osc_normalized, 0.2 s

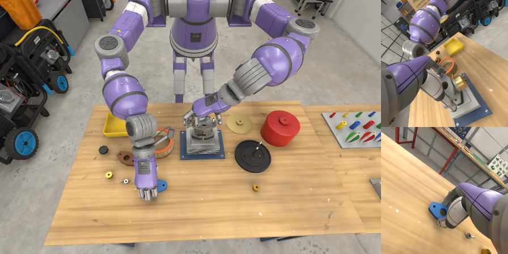R 733 -167 15, 0 0 -100, 100 1 0, 38, tips 15 19 124, 21 72 125, 4 73 125, -13 68 122. L 568 2 143, 0 0 -100, -1 100 0, 90, tips 15 7 124, 23 -95 127, 6 -101 126, -10 -41 66. Base. Camera 939 -57 631, -59 2 -81, 3 100 1

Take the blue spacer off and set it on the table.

[0.000, 0.000, 0.000, 0.000, 0.000, 0.000, 0.51, 0.005, 0.005, -0.006, 0.000, 0.000, 0.000, 0.000, 0.000, 0.000, 0.000, 0.000, 0.000, 0.000, 0.000, 0.000, 0.000, 0.000, 0.000, -0.92, 0.000, 0.000, 0.000, 0.000, -0.003, -0.007, 0.000, 0.000, 0.000, 0.000, 0.000, 0.000, 0.000, 0.000, 0.000]
